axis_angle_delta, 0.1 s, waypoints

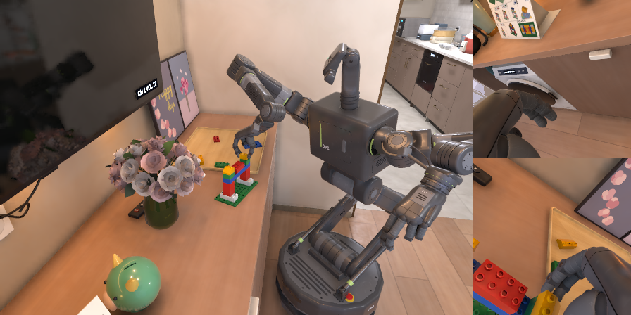R 395 -204 142, -2 -3 -100, 48 -88 2, 25, tips 15 26 124, 24 66 125, 6 66 125, -10 42 56, -22 42 51. L 359 420 181, 0 0 -100, -100 0 0, 77, tips 15 0 124, 24 -93 126, 6 -93 125, -10 -40 66, -21 -39 60. Base. Camera 983 671 692, -47 -75 -47, -84 54 0

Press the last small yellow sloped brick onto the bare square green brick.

right position: -0.3 -0.1 -0.3; rotation: 0.72 -0.53 0.45 0.5; gripper: 1.1; thumb: 0.4 3.3 -1.3; index: -0.2 -1.6 -0.5; middle: -0.1 -1.8 -0.7; ring: 0.0 0.0 0.0; little: 0.1 0.0 0.0
left position: 0.0 -0.1 0.0; rotation: 0.30 -0.29 -0.91 0.6; gripper: 7.8; thumb: -0.1 0.1 0.0; index: 0.0 -0.1 0.0; middle: 0.0 0.0 0.0; ring: 0.0 0.0 -0.1; little: 0.0 0.0 0.0
base: 0.0 0.0 0.0
